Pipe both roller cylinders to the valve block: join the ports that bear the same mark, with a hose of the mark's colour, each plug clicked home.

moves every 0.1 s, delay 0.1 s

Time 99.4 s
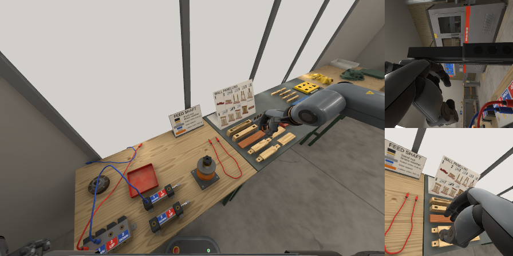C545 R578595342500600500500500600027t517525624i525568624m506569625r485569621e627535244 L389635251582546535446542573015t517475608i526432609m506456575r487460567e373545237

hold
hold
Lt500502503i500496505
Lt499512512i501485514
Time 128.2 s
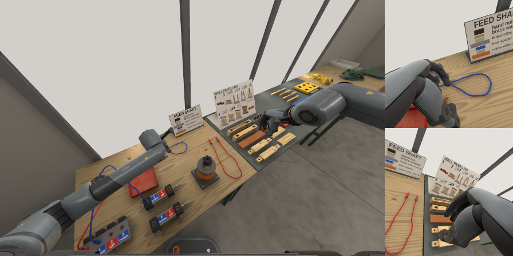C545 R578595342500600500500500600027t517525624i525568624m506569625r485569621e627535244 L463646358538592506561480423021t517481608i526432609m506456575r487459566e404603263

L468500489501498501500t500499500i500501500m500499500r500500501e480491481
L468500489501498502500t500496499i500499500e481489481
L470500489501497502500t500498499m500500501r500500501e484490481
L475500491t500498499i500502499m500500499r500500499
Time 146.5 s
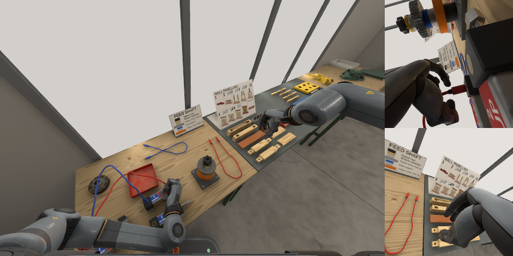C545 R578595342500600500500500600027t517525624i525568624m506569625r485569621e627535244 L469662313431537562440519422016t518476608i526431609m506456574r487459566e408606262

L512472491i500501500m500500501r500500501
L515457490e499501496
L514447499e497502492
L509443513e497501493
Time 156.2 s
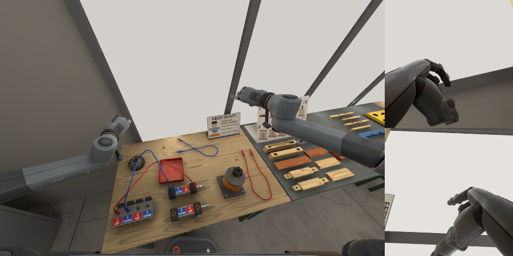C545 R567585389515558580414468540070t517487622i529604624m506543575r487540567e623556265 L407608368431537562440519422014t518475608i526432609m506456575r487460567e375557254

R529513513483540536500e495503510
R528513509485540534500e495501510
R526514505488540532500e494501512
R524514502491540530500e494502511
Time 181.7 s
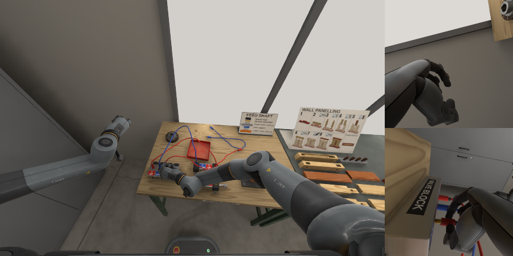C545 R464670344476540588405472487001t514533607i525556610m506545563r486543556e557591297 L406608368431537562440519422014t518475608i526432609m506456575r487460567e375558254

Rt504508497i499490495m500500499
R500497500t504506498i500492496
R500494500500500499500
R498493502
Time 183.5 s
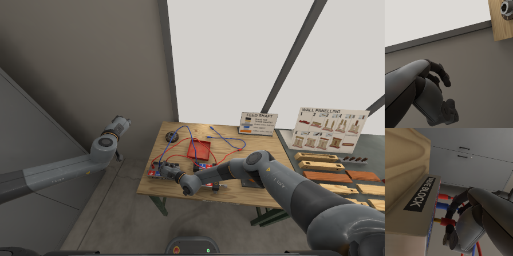C545 R463670346476540588405472487002t514532607i525556610m506545563r486543556e557590297 L406608368431537562440519422014t518475608i526432609m506456575r487460567e375558254

R503503498t503510496i499490493
R503503498t503512495i499488492
R501503499t504513495i499487492
R498503499t505514494i499486491
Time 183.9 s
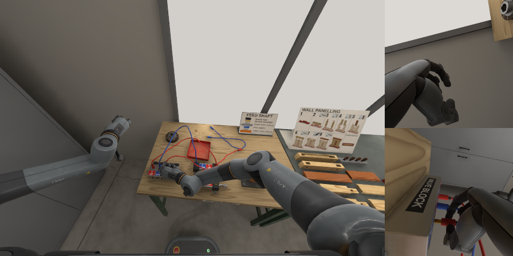C545 R464670345476540588405472487001t514533607i525556609m506545563r486543556e557591297 L406608368431537562440519422014t518475608i526432609m506456575r487460567e375558254

R498503499t505514494
R500504498
Rt506514494i499486491
R500505500
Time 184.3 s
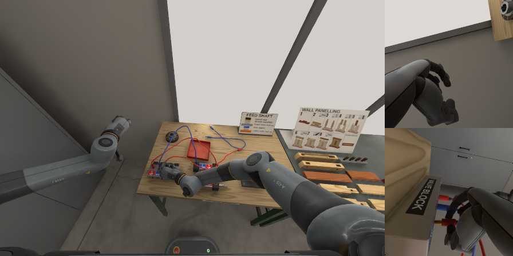C545 R463670345476540589405472487000t513534607i525555609m506545563r486543556e557591297 L406608368431537562440519422014t518475608i526432609m506456575r487460567e375558254

hold
hold
hold
R500499500
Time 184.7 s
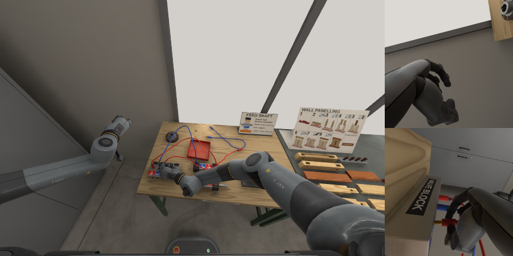C545 R463670345476540589405472487000t513534607i525555609m506545563r486543556e556591297 L406608368431537562440519422014t518475608i526432609m506456575r487460567e375558254

R500494499
R500494497
R501496495t505510496i499489494
R502498495t504506498i499492496m500500499
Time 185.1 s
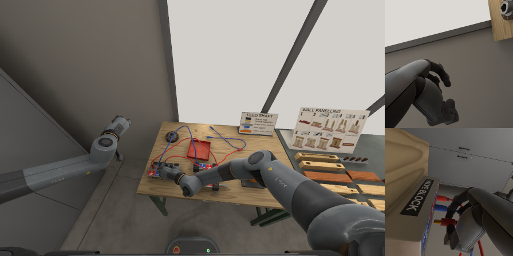C545 R463669344476541588405473487000t514533607i525555609m506545563r486543556e558590297 L407608367431538562440519422014t518475608i526432609m506456575r487460567e375558253

hold
R500500500
hold
hold
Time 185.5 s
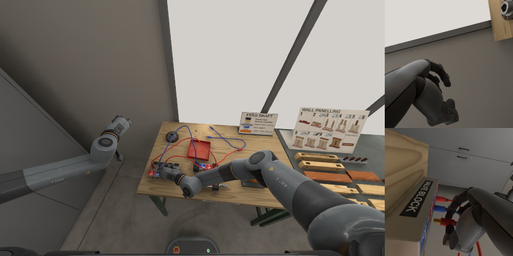C545 R464668343476541588405473487002t515532608i525556610m506545563r486543556e559590297 L406608368431537562440519422014t518475608i526432609m506456575r487460567e375558254

hold
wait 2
R501500501
R502501503
R502502503
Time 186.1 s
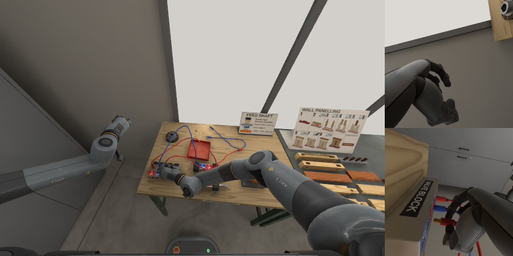C545 R464668343476541588405473487002t515532608i525556610m506545563r486543556e559590297 L406608368431537562440519422014t518475608i526432609m506456575r487460567e375558253

R501504501
R500504500
R500504500
R501503499
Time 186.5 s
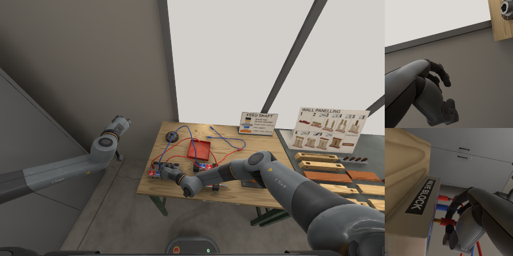C545 R464670344476540588405472487002t515532608i525556610m506545563r486543556e558591297 L406608368431538562440519422014t518475608i526432609m506456575r487460567e375558253

R502501498
R502501498
R502501498
hold
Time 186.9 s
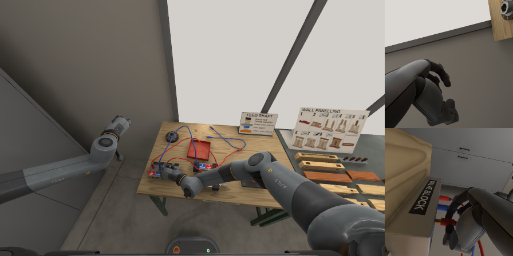C545 R465671343476540588405472487002t515532608i525556610m506545563r486543556e558591296 L406608368431537562440519422014t518475608i526432609m506456575r487460567e375558254

R499502500t502509496i499491494m500500501
Rt502511496i499489494
R500502499t503512495i499488493
Rt504513495i499487492
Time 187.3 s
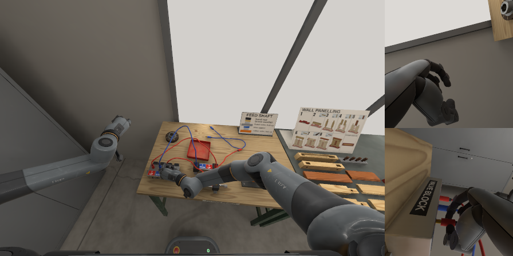C545 R464671343476540588405472487001t514533607i525556610m506545563r486543556e558592296 L407608368431537562440519422014t518475608i526432609m506456575r487460567e375558254

R500502500t504514494i499486491
Rt505515493i499485490
hold
R501502500
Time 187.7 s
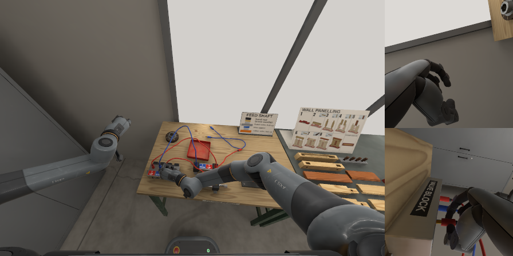C545 R464671343476540588405472487000t514534607i525556610m506545563r486543556e558592296 L407608368431537562440519422014t518475608i526432609m506456575r487460567e375558254

hold
hold
R501502501t506513494i499485491
R500502502
hold
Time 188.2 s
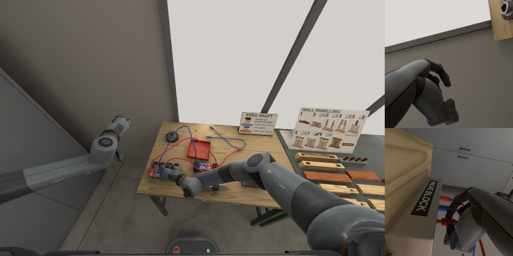C545 R464671344476540588405472487000t514534607i525556610m506545563r486543556e558592296 L407608368431537562440519422014t518475608i526432609m506456575r487460567e375558254

R501503501t505513495i499486492
R502503500
R501504500
R500503501t505512494
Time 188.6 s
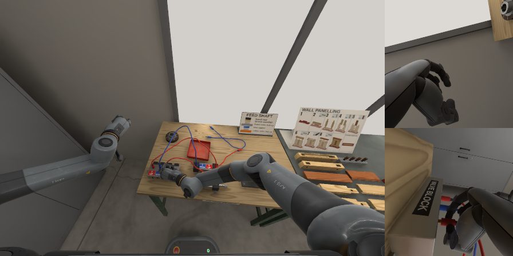C545 R464672344476541588405472487000t514534607i525556610m506545563r486543556e558592296 L407608368431537562440519422014t518475608i526432609m506456575r487460567e375558254

R500503501
Ri499487491
R501503501
hold
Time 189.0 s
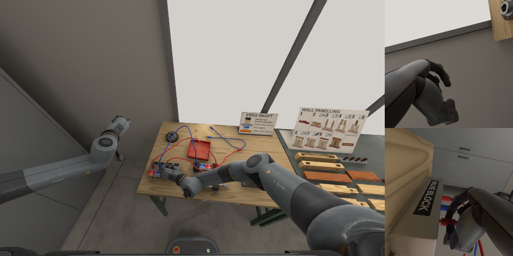C545 R464672344476540588405472487000t514533607i525556610m506545563r486543556e557592296 L406608368431537562440519422014t518475608i526432609m506456575r487460567e375558254

hold
R500502500t503509497i499490495
R500501500t501503499i500496498
Rt500499500i500501500
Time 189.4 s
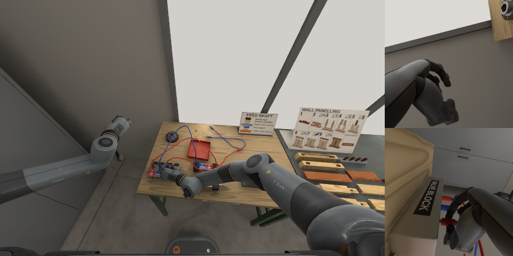C545 R464672344476540588405472487001t514533607i525556610m506545563r486543556e557592296 L406608368431537562440519422014t518475608i526432609m506456575r487460567e375558254

Rt500499500
R500500500t501498500i500502500
R500499500t501498500i500502500
R500496502t501494500i500507500m500500502r500499502
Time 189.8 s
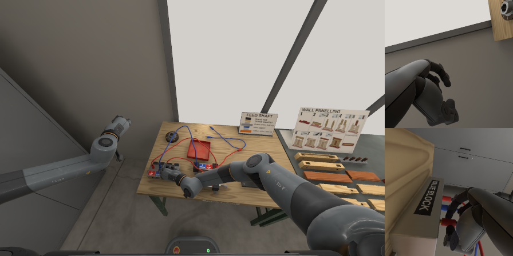C545 R464672344476541588405473487004t514531607i525558610m506545563r486543556e557592296 L407608368431538562440519422014t518475608i526432609m506456575r487460567e375558254

R500492503t503494500i501507499m500499505r500499505
R501489503t502496500i500505499m500500506r500497507e503491506
R501489503t502501500m500500506r500498507
R501493503t501503500m500500506r500499505
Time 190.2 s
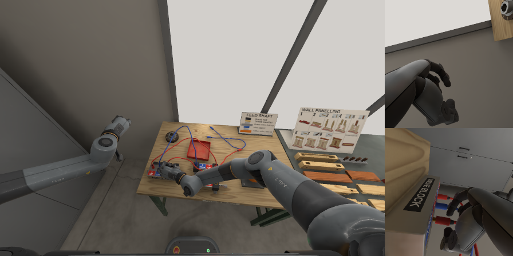C545 R464669345476541588405473487013t516525607i526565609m506545569r487541562e558590297 L406608368431537562440519422014t518475608i526432609m506456575r487460567e375558254

Rr500500503
Rm500499504r500500502
Rm500499503
Rt501501500i500498500
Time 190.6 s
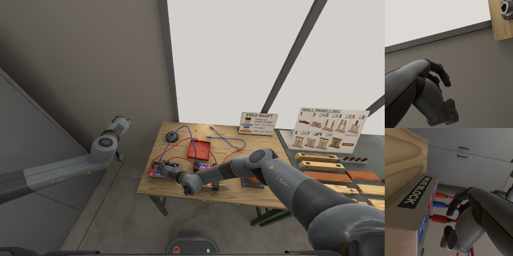C545 R465668345476541588405473487010t517528607i526565609m506544574r487540566e559589298 L406609368431537562440519422014t518475608i526432609m506456575r487460567e375558254

R499500501i500498499m500500501
R499500502t501504499i500495498m500501498r500501498
Rt500504500i500496500m500501500r500500501
Ri500496501r500500501
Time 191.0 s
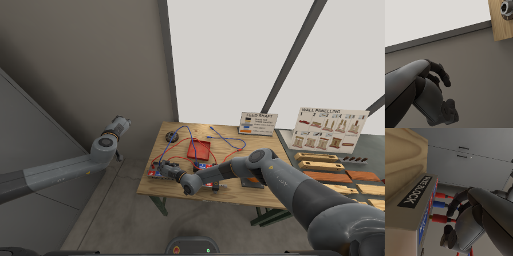C545 R464668346476540588405473487006t518530607i525561608m506544573r487540565e559589298 L406609368431537562440519422014t518475608i526432609m506456575r487460567e375558254

Ri500497501
Rt500502500i500495500
Rt500502500i500495500
Rt500503500i500495500
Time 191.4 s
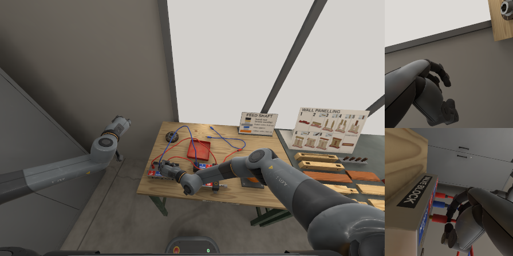C545 R464668346476540588405473487001t518533607i525557609m506544574r487540567e559589298 L406609368431537562440519422014t518475608i526432609m506456575r487460567e375558254

Rt500504500i500501500
Rt500499500i500499499
R501501501t500504498i499494497m500500499r500500499
Rt501508496i499489495m500500497r500500497
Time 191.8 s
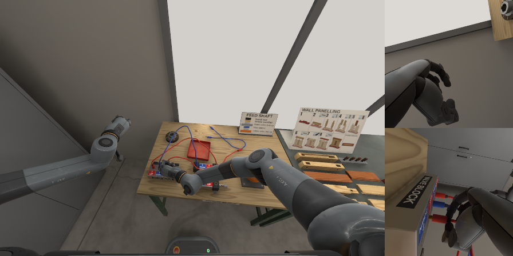C545 R464668346476540588405473487000t517535608i525556609m506544574r487540567e559589298 L407609368431537562440519422014t518475608i526432609m506456575r487460567e375558254

Rt502511495i499488493
R500501500t502511495i499489493m500500497r500500497
R500503499m500500497r500500497
R501505499m500500497r500500497
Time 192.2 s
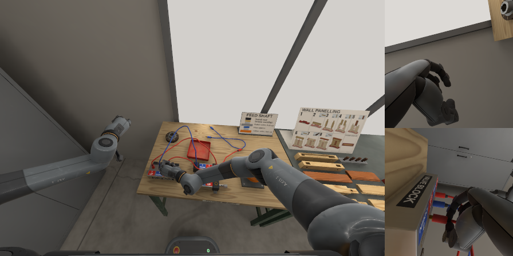C545 R464668346476540588405472487000t517536607i525553608m506544571r487540564e559589298 L407609368431537562440519422014t518475608i526432609m506456575r487460567e375558254

R502507498m500500497r500500497
R502509499m500500497r500500497
R502510500
R503511500m500500497r500501497
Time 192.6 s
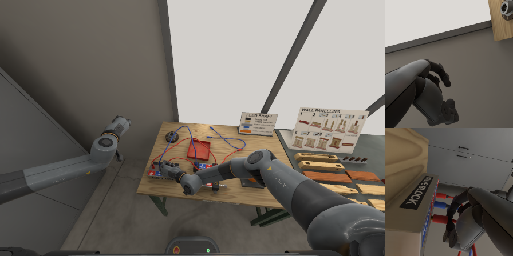C545 R464669346476540589405472487000t516537606i525554608m506544567r487540560e558590298 L406608368431537562440519422014t518475608i526432609m506456575r487460567e375558254

R504513500
R504511501
Ri499489495m500501498r500501499
R504511500
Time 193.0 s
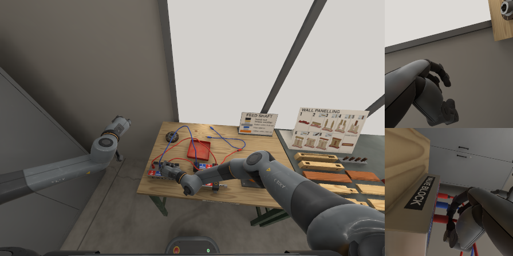C545 R464670347476540589405471487000t516538606i525554608m506544565r487541557e557591298 L406608368431537562440519422014t518475608i526432609m506456575r487460567e375558255

hold
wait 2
R504511501
R504512501
R504513501
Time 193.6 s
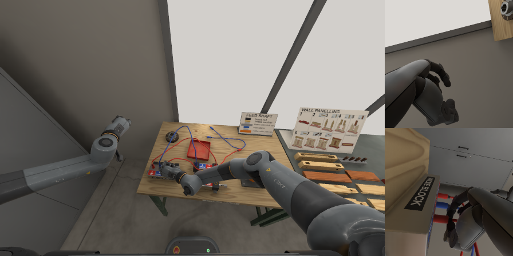C545 R464670347476540588405471487000t516538606i525554608m506545563r487542557e557591298 L406608368431537562440519422014t518475608i526432609m506456575r487460567e375558255

hold
hold
R503507501t503508497i499489495r500501499
R502502500t502503499i499495497m500499503r500500502
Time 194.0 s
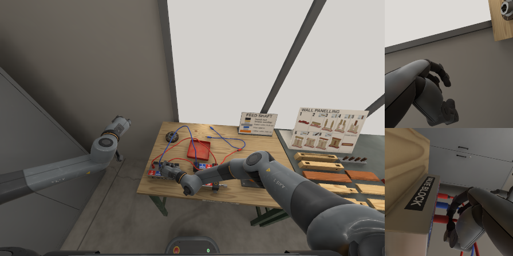C545 R464670347476540588405471487000t516538606i525554608m506545563r487542557e557591298 L406608368431537562440519422014t518475608i526432609m506456575r487460567e375558255

R501498501t502495502i501505500m500498507r500499505
R500495500t501488502i501512501m500499507r500496508
R500493500t500487502i501513501m500499509r500498507
R500493499t500490501i501510501m500501509r500500505
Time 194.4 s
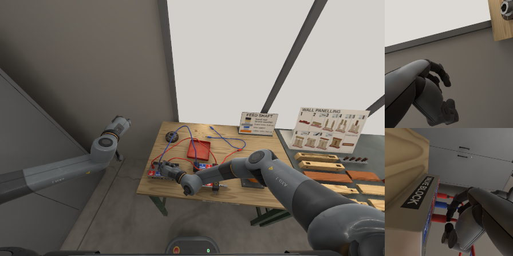C545 R464668345476541588405473487005t517531607i525562609m506543569r487540563e559590297 L407608367431538562440519422014t518475608i526432609m506456575r487460567e375558253

R500493494t500496500i500504500m500501508r500501503
R502490488
R505480477t500501500m500501502e518491505
R507468468m500500498e525487506
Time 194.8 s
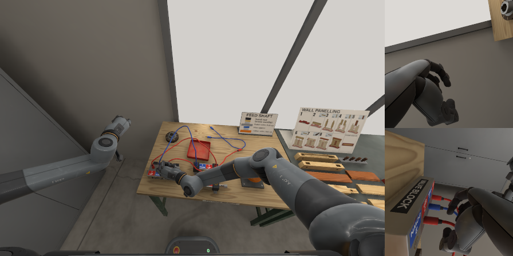C545 R465664341477541588405473487015t517524608i526568609m506544578r487540567e562588298 L407609367431538562440519422014t518475608i526432609m506456575r487460567e375558253

R508456467m500500497e529482506
R508447472e529477506
R509441481e528471507
R513440489499499500500e529465506
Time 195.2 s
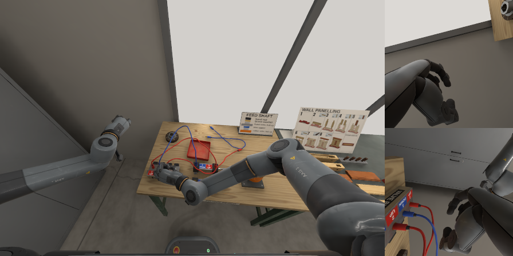C545 R468644328476541588405473487015t517525608i526568609m506544575r487540567e573580301 L406608368431537562440519422014t518475608i526432609m506456575r487460567e375558254

R521442497492496498500e537450504
R530447501485492495500e546436497
R539459503481488493500e554435483
R545470503480485493500e555452469
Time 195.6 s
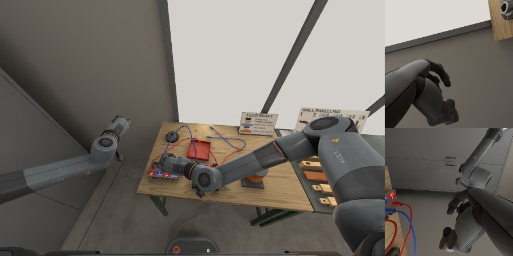C545 R479621326472555578405475483015t517525608i526568609m506544575r487540567e590559302 L407609367431538562440519422014t518475608i526432609m506456575r487460567e376558253

R545481504483486493500e553485457 Le500501500
R544491505487488492500e545518453
R545496506488489491500e536526455
R552496506488489491500
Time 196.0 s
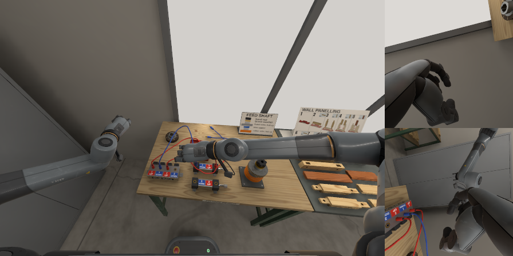C545 R497613327465575557407480469015t517525608i526568609m506544575r487540567e612550285 L406608368431538562440519422014t518475608i526432609m506456575r487460567e375558254

R560496507488488491500
R564496506489488492500
R563497506491490493500
R553498505493494494500
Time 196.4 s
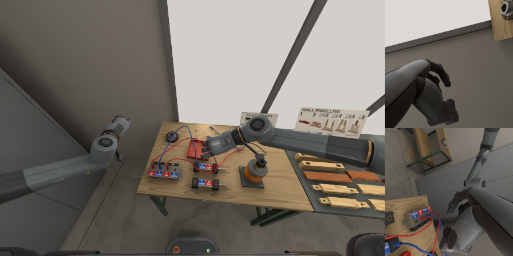C545 R522611328466586538412485456015t517525608i526568609m506544575r487540567e622551270 L406608368431537562440519422014t518475608i526432609m506456575r487460567e375558253

R539499503495496495500
R522500502
hold
hold
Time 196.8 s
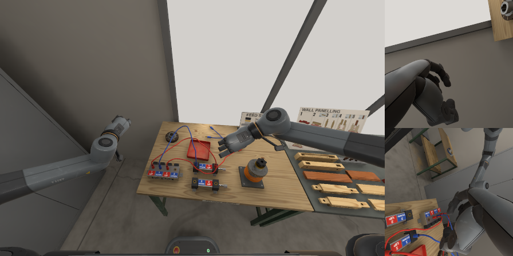C545 R536610328469590531414487451015t517525608i526568609m506544575r487540567e624546264 L406608368431537562440519422014t518475608i526432609m506456575r487460567e375558253

hold
hold
R500496500e500495501 L500495500e500495500
R500488500e500487501 L500487500e500487500
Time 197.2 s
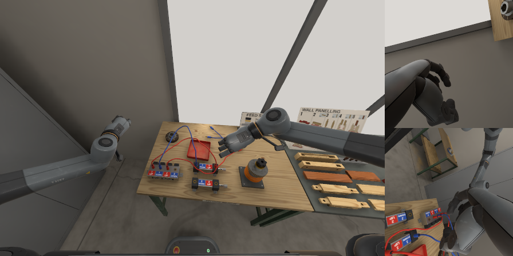C545 R536611329469590531413487452015t517525608i526568609m506544575r487540567e624547264 L406608367431538562440519422014t518475608i526432609m506456575r487460567e375558253

R500481500e500481500 L500481500e500480500
R500479500e500479500 L500480499e500479500
R500482500e500482500 L500482499e500482500
R500490500e500489500 L500490500e500490500
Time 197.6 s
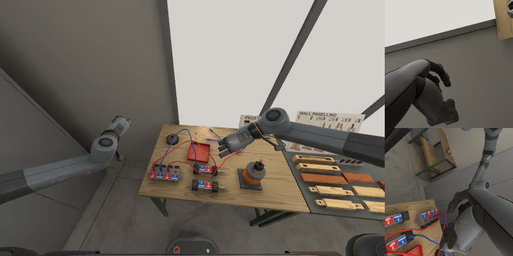C545 R536611329469590531413487452015t517525608i526568609m506544575r487540567e624548265 L406608368431537562440519422014t518475608i526432609m506456575r487460567e375559254

hold
hold
L500499500
hold
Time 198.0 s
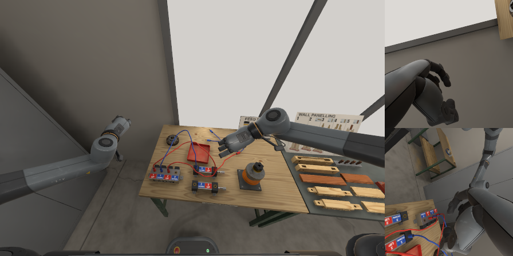C545 R536611329469590531413487452015t517525608i526568609m506544575r487540567e624546264 L406609368431538562440519422014t518475608i526432609m506456575r487460567e375558253

hold
B502500504
B508500515
B517500532
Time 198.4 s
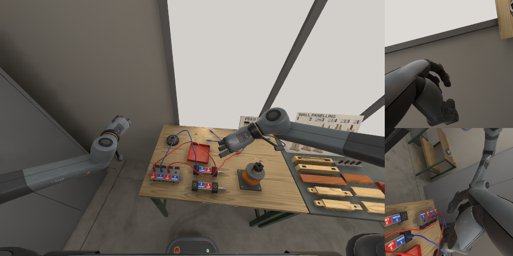C545 R536611329469590531413487452015t517525608i526568609m506544575r487540567e624546265 L406608368431537562440519422014t518475608i526432609m506456575r487460567e375558254

R499501503 L499502502 B525501552
L497503504 B530502568
R496501504 B535503578
L496502500 B538504582
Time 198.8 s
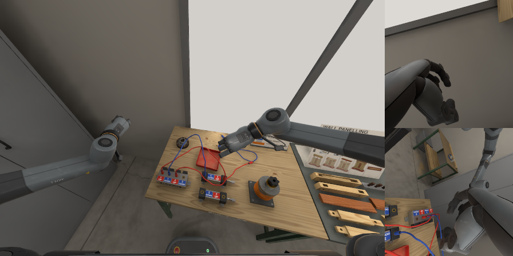C545 R536611329469590531413487452015t517525608i526568609m506544575r487540567e624546259 L406608367431537562440519422014t518475608i526432609m506456575r487460567e375558254

B539504583
R500500499500499500500 B538504579
L500499499 B535504570
B530504560
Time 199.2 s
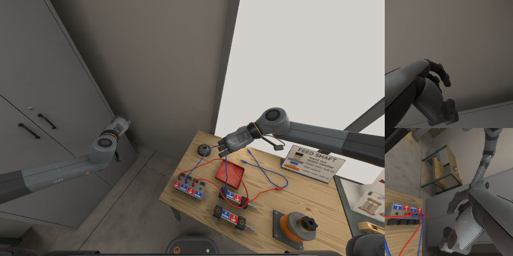C545 R536611329469590531414487451015t517525608i526568609m506544575r487540567e625547260 L406609367431538562440519422014t518475608i526432609m506456575r487460567e376557254

L501499499 B524503547
B517503530
R501498496 L502498498 B508502513
R503498496500501500500
